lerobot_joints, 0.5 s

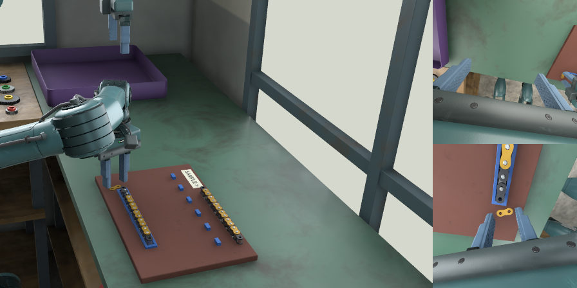R joints 115 32 -110 107 -71 79 -42, 418 -106 38, 0 0 -100, -93 -38 1, 36. L joints 140 23 -127 64 -45 100 -150, 507 202 267, 0 0 -100, 0 -100 0, 110. Torso joints 264. Base. Camera 127 -1281 727, 38 82 -44, 92 -39 7
{"right_j1.pos": 115.3, "right_j2.pos": 31.6, "right_j3.pos": -110.0, "right_j4.pos": 107.3, "right_j5.pos": -70.9, "right_j6.pos": 78.6, "right_j7.pos": -42.3, "right_grip.pos": 33, "left_j1.pos": 140.2, "left_j2.pos": 22.8, "left_j3.pos": -127.0, "left_j4.pos": 63.6, "left_j5.pos": -44.7, "left_j6.pos": 100.5, "left_j7.pos": -150.3, "left_grip.pos": 100, "t1.pos": 264.4, "forward.pos": 0.0, "left.pos": 0.0, "turn_left.pos": 0.0}

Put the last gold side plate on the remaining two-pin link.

{"right_j1.pos": 114.0, "right_j2.pos": 31.5, "right_j3.pos": -110.7, "right_j4.pos": 107.6, "right_j5.pos": -72.3, "right_j6.pos": 77.4, "right_j7.pos": -41.8, "right_grip.pos": 33, "left_j1.pos": 140.2, "left_j2.pos": 22.8, "left_j3.pos": -127.0, "left_j4.pos": 63.6, "left_j5.pos": -44.7, "left_j6.pos": 100.5, "left_j7.pos": -150.3, "left_grip.pos": 100, "t1.pos": 264.3, "forward.pos": -0.1, "left.pos": 0.0, "turn_left.pos": 0.0}
